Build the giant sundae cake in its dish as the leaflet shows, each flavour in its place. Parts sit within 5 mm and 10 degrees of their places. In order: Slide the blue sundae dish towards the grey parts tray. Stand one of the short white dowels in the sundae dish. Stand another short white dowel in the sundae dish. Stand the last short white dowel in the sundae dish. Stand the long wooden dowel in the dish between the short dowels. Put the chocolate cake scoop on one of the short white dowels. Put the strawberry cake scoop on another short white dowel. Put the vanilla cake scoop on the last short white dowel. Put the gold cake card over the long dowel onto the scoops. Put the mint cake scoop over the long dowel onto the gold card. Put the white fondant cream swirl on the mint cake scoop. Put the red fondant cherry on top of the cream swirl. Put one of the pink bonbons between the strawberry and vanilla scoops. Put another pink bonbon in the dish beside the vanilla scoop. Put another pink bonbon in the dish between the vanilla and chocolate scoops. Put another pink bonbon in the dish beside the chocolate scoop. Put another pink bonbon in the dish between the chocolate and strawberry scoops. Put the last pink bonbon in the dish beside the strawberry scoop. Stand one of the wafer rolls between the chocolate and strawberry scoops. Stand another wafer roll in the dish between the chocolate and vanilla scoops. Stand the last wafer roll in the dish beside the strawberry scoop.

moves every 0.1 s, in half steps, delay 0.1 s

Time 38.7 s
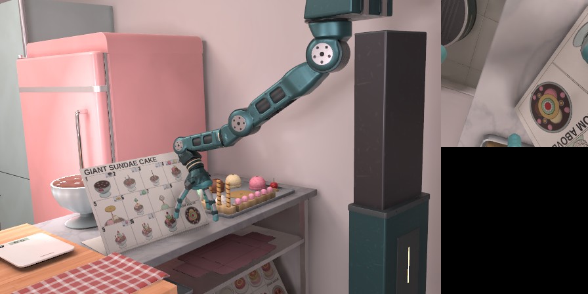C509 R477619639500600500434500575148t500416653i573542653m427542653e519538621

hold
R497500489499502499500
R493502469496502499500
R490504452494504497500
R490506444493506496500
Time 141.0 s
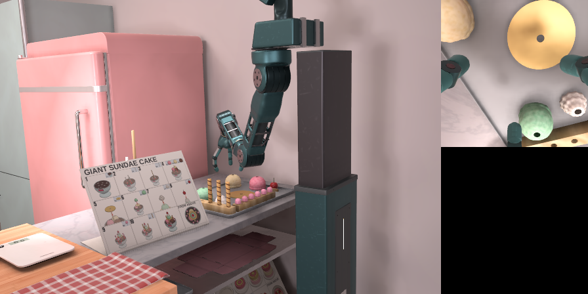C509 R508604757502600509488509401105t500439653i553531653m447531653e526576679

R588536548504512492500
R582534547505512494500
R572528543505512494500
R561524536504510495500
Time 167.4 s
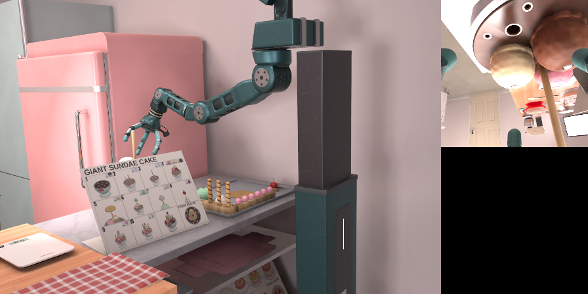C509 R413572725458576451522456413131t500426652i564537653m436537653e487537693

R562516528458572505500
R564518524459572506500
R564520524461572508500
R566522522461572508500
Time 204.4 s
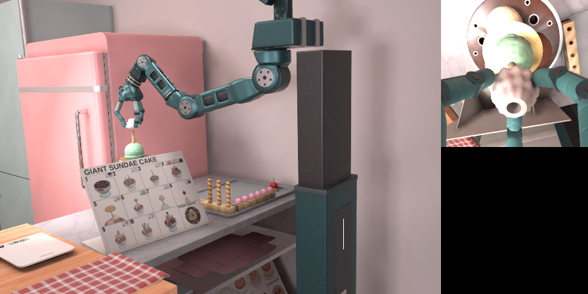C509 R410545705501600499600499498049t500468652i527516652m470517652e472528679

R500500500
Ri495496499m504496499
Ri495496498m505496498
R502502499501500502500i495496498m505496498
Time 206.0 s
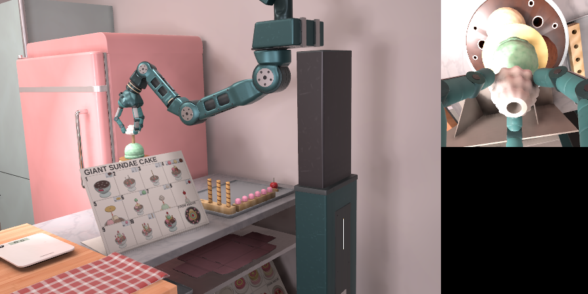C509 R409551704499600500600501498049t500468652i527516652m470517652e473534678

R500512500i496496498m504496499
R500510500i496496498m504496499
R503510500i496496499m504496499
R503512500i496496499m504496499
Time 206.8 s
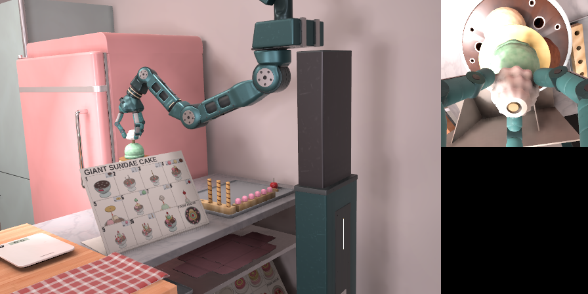C509 R410556704499600500600501498049t500468652i527516652m470517652e475537677

R500510500i496496498m504496499
R500510500i496496498m504496499
R500512500i496496498m504496498
R500512500i496496498m504496498
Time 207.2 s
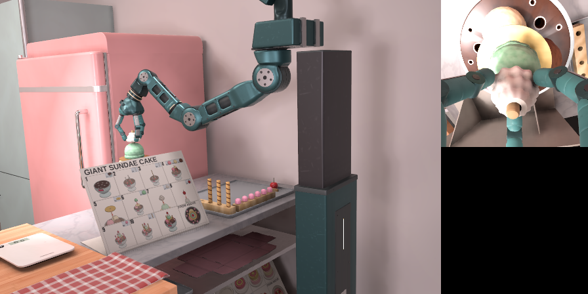C509 R410559704499600500600501498049t500468652i527516652m470517652e475539677

R502512499i496496499m504496499
Ri496496499m504496499
Ri496496499m504496499
Ri496495499m504496499
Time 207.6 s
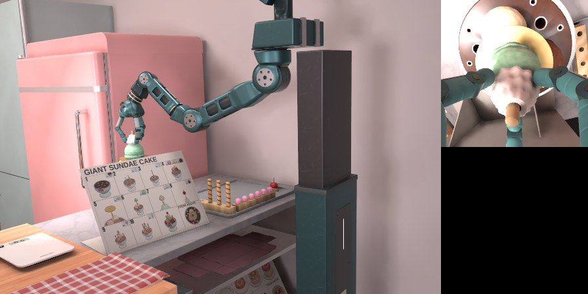C509 R410560704498600500600502498049t500468652i527516652m470517652e476540676

Ri496495499m504496499
Rt500503499i497497499m503497499
Rt500501500i499499500m501499500
R500500500t500499500i501500500m499500500
R500488503t500499500i501501500m499501500
R500476503t500498500i502501500m498501500
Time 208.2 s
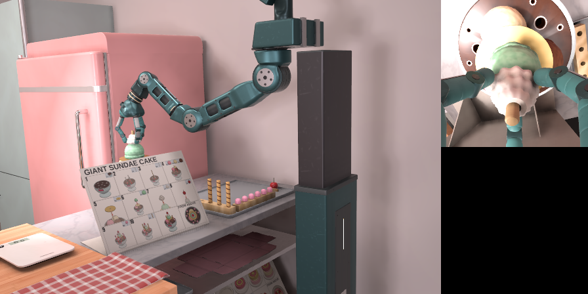C509 R410560704499600500600501498051t500467652i528516652m469518652e476540676

R506460508t500497500i502501500m498501500
R518452516t500493500i507504500m494503500
R536460533500502503500t500494500m496502500
R554478547500504503500i505503500
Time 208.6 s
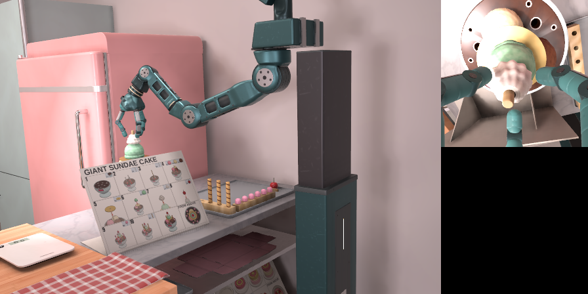C509 R411553706499600500600501498058t500463652i531518653m466519652e475536679

R571498559t500498500
R583516565498504501500
R591530561
R593538554500504500500
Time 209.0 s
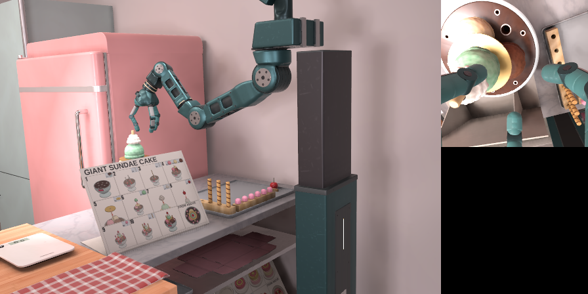C509 R425552717497600500600503495066t500458652i536521653m464521652e482540687

R594544549
R593546544499502498500
R593548542499502498500
R593550539
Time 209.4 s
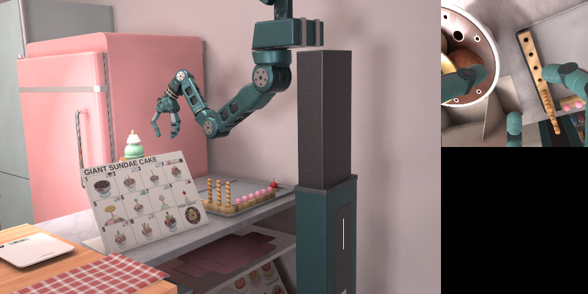C509 R445560728496600500600504493066t500458652i536521653m464521652e496550692

R594552536500502497500
R596552532
R597550531500502497500
R597550531
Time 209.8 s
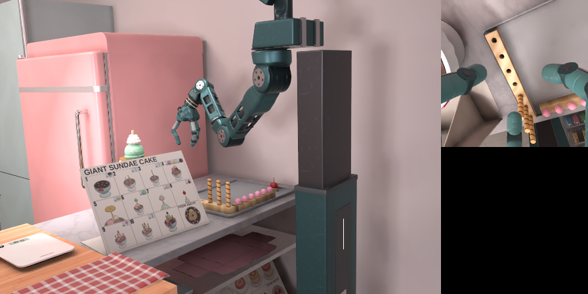C509 R465571736497600500600503492066t500458652i536521653m464521652e509560693

R596550529500502497500
R597550531
R597546531
R599546532
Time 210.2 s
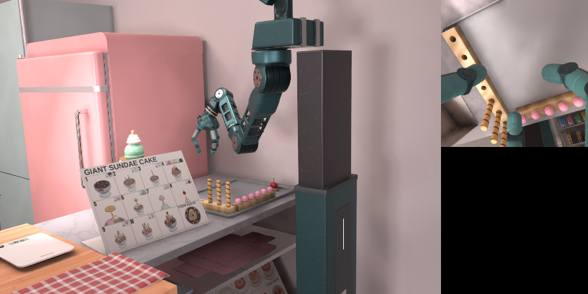C509 R486582742498600501600502491066t500458652i536521653m464521652e523566692

R599546532
R598544535
R598544535502502499500
R597544536
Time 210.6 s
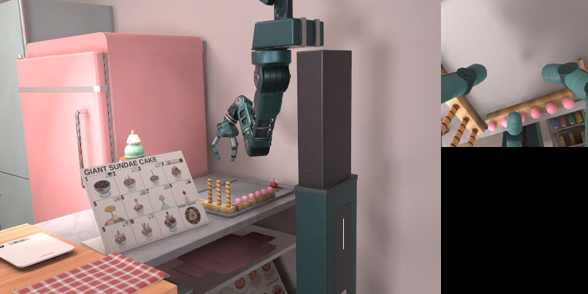C509 R507592750498600500600502491066t500458652i536521653m464521652e534569692

R598546538
R596544539
R595546538
R595546538500502497500
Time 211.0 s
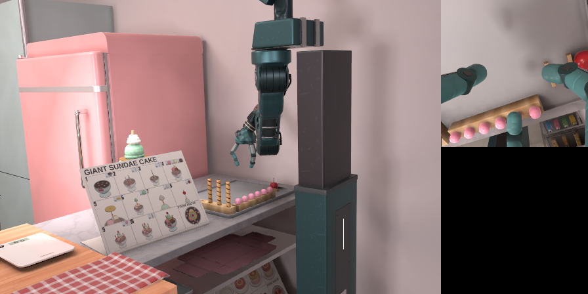C509 R528601757498600501599502490066t500458652i536521653m464521652e545568694

R591546536
R582544530500502497500
R568538523500502497500
R555528518500502497500
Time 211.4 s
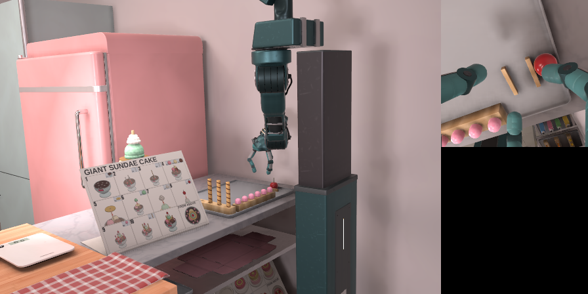C509 R547611765499600500599501489066t500458652i536521653m464521652e554563698

R538520513
R525514509
R514508505
hold
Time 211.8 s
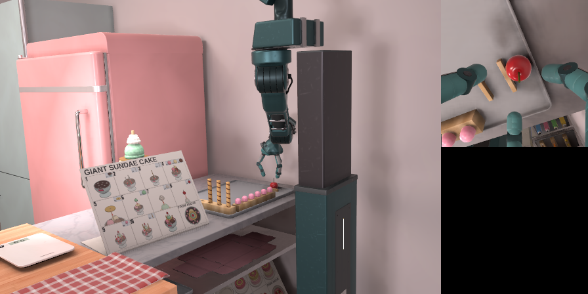C509 R556616768500600500599500488066t500458652i536521653m464521652e558559701

R500500500
hold
R500502500t500502500i497499500m502499500
R498516501500502500500t500504500i496497500m504498500
R498532504t500504500
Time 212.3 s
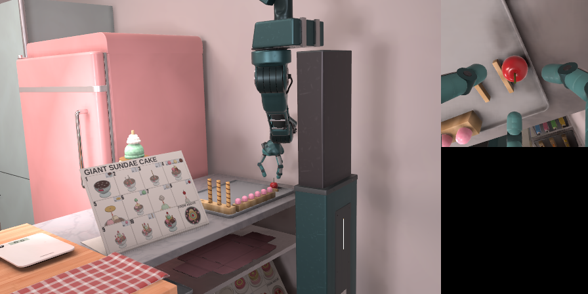C509 R557617768500600500599500488066t500459652i535520653m464521652e558559702

R498542504t500504500i496497500m504498500
R500544503t500504500i496497500m503498500
R500538500t500504500i496497500m503498500
R500528500t500504500i496497500m503498500
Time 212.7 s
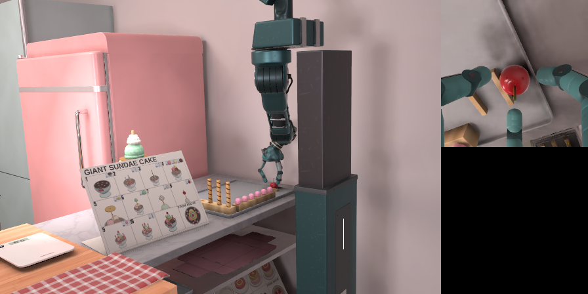C509 R557625769500600500599500487054t500464652i530517653m469518652e559557703

R500516500t500504500i496497500m503498500
R500508500t500504500i496497500m503498500
Rt500504500i496497500m503498501
Rt500504500i496497500m503498501
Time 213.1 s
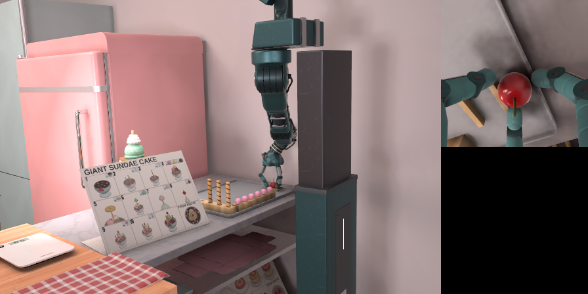C509 R557629769500600500599500488044t500469652i525514653m472516652e559556704

Rt500504500i496497500m504498500
Rt500504500i499500500m505497500
Rt500504501m505497500
Rt500499500m502499500
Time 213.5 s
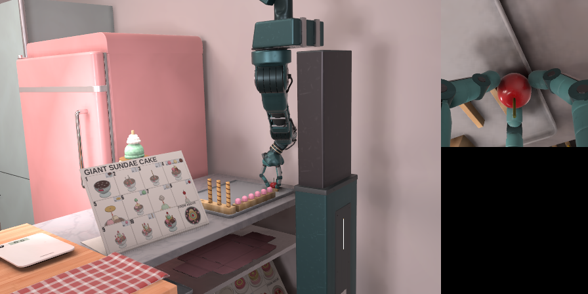C509 R557629769500600500599500487036t500474652i522513653m477514653e559556704

Rt500502499i493496498m504498498
Rt500503498i493496497
hold
Rm502499499
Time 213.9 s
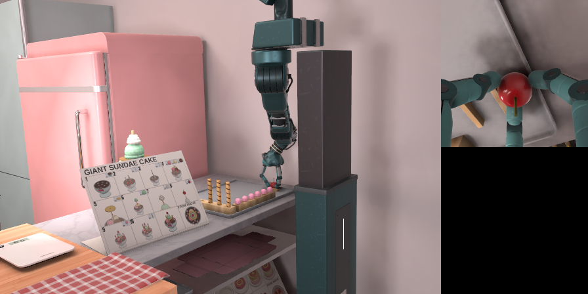C509 R557629769500600500599500487034t500475652i522513653m478512652e559556704

R499496498i494496498
R499486498
R496472498m503498499
R492456499i496497498
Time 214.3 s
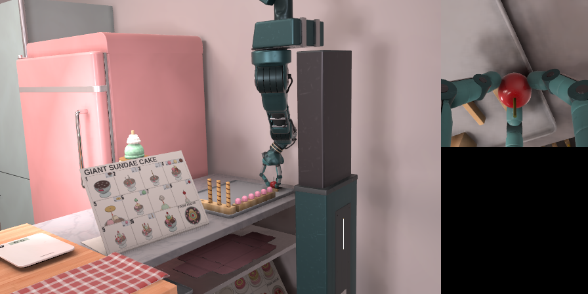C509 R557628769500600500599500488033t500475652i521512653m478513652e559556704

R482444494
R463436485501502502500
R443432479i496497498
R426434474500500503500t500504499i495496498m504498498
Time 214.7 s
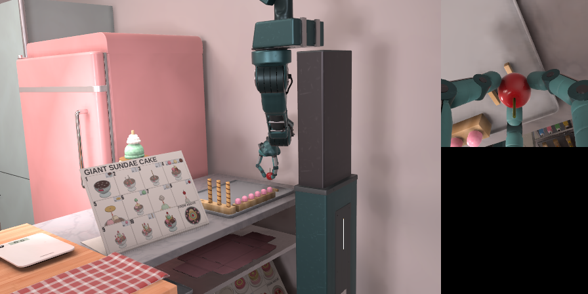C509 R551615767500600501599500487033t500475652i521512652m478513652e556561700

R417436471501500504500i495496498m505497498
R414442471i495496498
R411446470i495496498
R410450469501500502500
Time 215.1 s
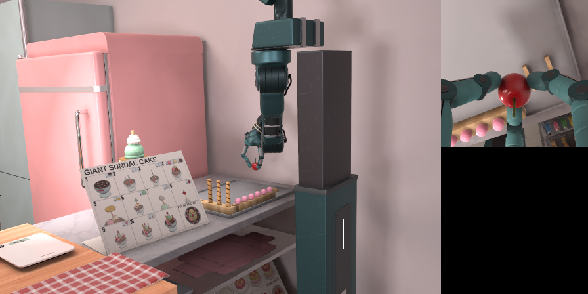C509 R533602761498600502599502487033t500475652i521512652m478513652e548567695

R410452469t500503499i496497499m503498499
R408452470500502503500i496496499m504498499
R407452468i496497499m503498499
R407454468500500503500i497497499m503498499
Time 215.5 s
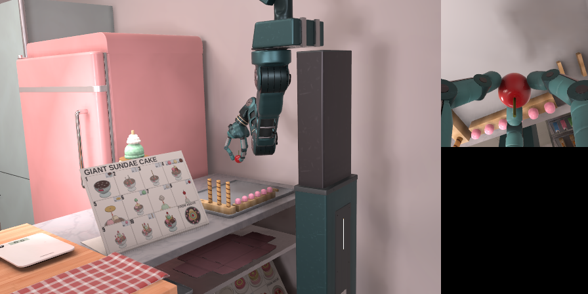C509 R514592754497600503599503486033t500475652i521512653m478513652e539568693

R407456468i497497498
R407456468i497497498
R409454467500498500500i497497498
R407454466i497497499
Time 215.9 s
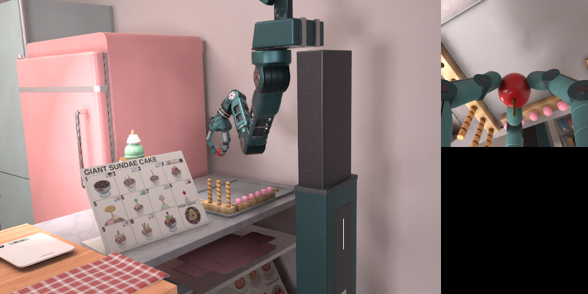C509 R494582747496600503599504486033t500475652i521512652m478513652e529567693

R407454466i497497499
R409454464497498500500i497497499
R411454463i496496499m502498499
R411452463i496496499m502498499
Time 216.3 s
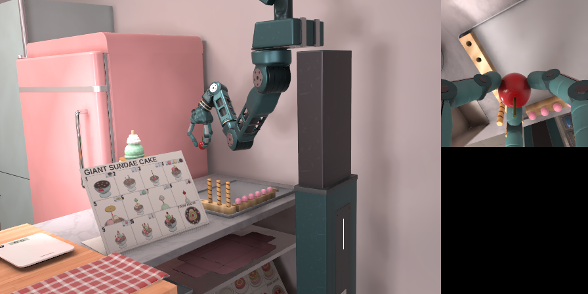C509 R475572740497600502599503487033t500475652i521512653m478513652e517562694

R412450462500498500500i497496498m502498499
R414450458499496498500i497496498m503498499
R416450457i497497498
R416448454499498498500i497497499
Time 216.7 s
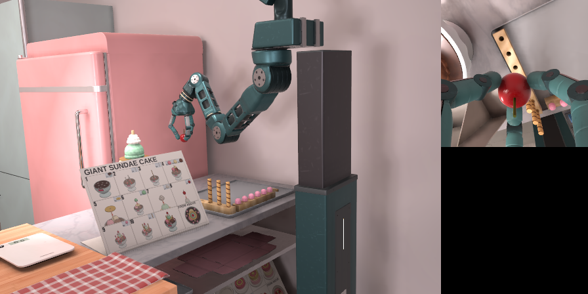C509 R456562731498600501599502489033t500475652i521512653m478513652e503555694

R419446451500496500500i497497499
R420448449500496500500i497496499
R418452447i496496498
R415458447498498501500i496496498
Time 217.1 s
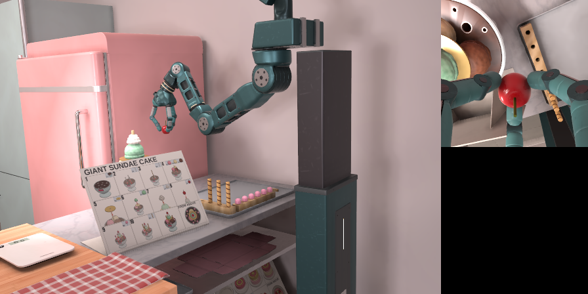C509 R439551721499600501600501491033t500475652i521512653m478513652e489545690

R415464447i497496498
R418472453500498500500i497496499m503498499
R422480459i496496498m503497498
R434488468500500500500t500504498i496496498m504497498
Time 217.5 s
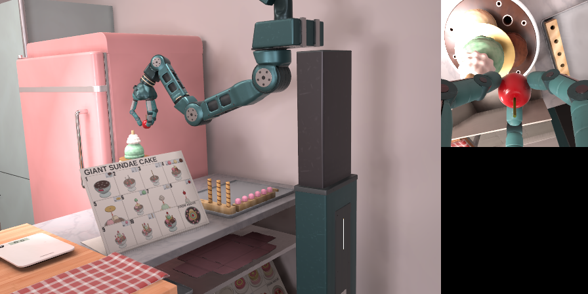C509 R421544710500600500600500492033t500475652i521512653m478513652e478535684

R446492473500500500500i496495498m504497499
R461496482i496495498m503497499
R474496490i496495498m503497499
Ri496495498m504497499
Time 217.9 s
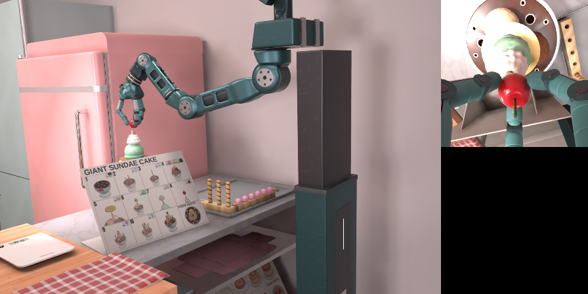C509 R410543705500600500600500492033t500475652i521512653m478513652e472528679

R497498500i496495498m504497499
R500500500500500500500i496495498m504497498
Ri496495498m504497498
Ri496495498m503497498
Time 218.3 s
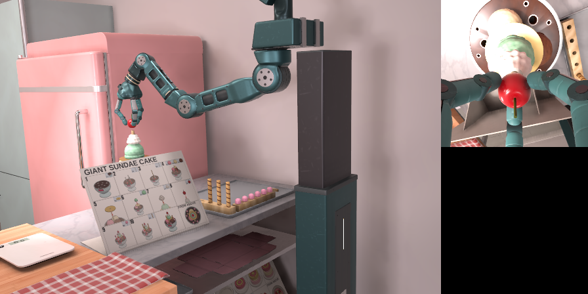C509 R409543705500600500600500492033t500475652i521512653m478513652e471527679

Rt500503499i497496498m502498499
R500504497i497496498m502498499
R504508495499500498500i497496499m502498499
R502510496i497497499m502498499
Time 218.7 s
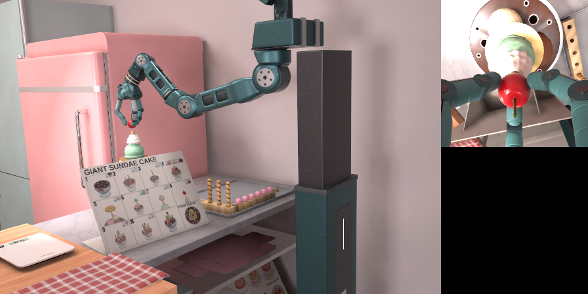C509 R409543704500600500600500492033t500475652i521512652m478513652e471527678

R500510497i497496499m502497499
R500512500i497496498m502497499
R500512500i497496498m502497499
R503510500i497496498m502497499
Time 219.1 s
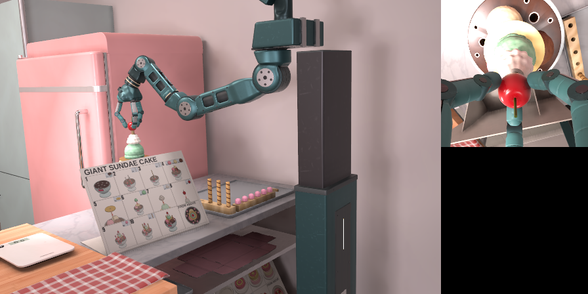C509 R409546704501600500600499492033t500475652i521512653m478513652e471529678

R503510500i497496499m502497499
R500512500i497496499m502497499
R500512500i497496499m502497499
R502512499i497496498m502497499
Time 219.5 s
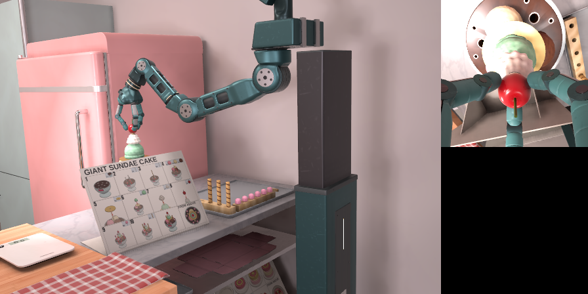C509 R410548704501600500600499492033t500475652i521512653m478513652e472531678

R502510499i497496498m502497499
Ri497496498m502497499
Ri497496499m503497499
Rt500504499i497496499m503497499
Ri496496499m503497499
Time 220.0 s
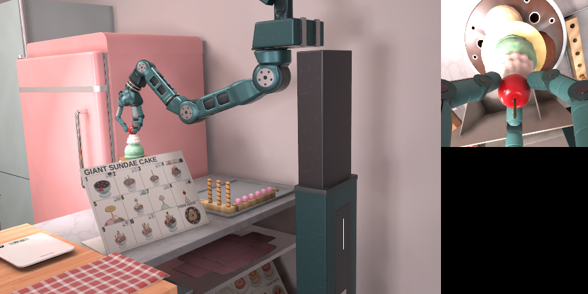C509 R410549704501600500600499492033t500475652i521512652m478513652e472532677

Rt500502499i498497499m502498499
Rt500501500i499499500m500499500
R501500502t500499500i501500500m499500500
Rt500498500i501501500m499501500
Rt500498500i502501500m498501500
Rt500497500i503501500m497501500
Rt500497500i504502500m497502500
Rt500497500i504502500
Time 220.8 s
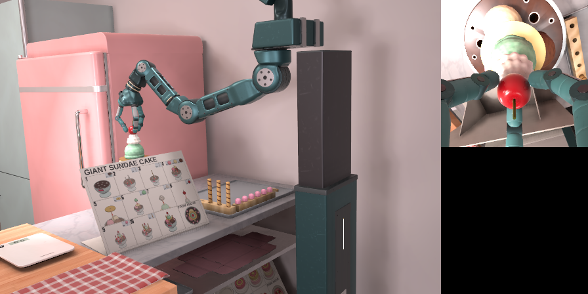C509 R410549704501600500600499492038t500472652i523513653m476514652e473532678

Rt500498500m498501500
Rt500498500
R500498500
R500490500
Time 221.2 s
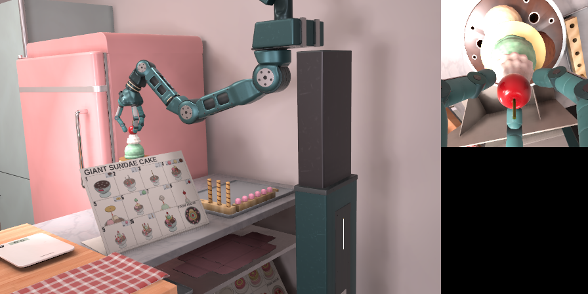C509 R410549704501600500600499492046t500469652i527516653m473516652e473532678

R500478500
R499464498
R499458498
R500458500
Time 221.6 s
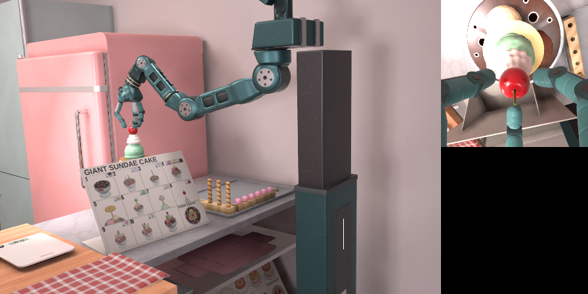C509 R410544704501600500600499492046t500468652i527516653m473516652e472529678

R500464500
R500472500
R500482500
R500492500
